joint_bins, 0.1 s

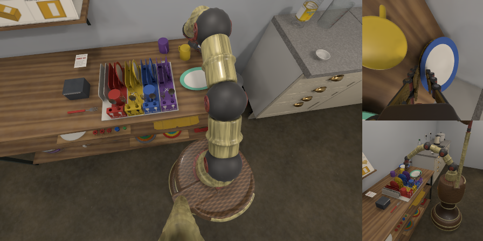R joints 18 40 23 67 -47 32 -9, 782 -354 59, 27 -49 -83, 39 -73 56, 18. Torso joints 126. Base. Camera 33 163 834, 36 -17 -92, -44 -90 0

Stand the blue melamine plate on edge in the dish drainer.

128 128 128 128 128 128 128 0 128 128 128 128
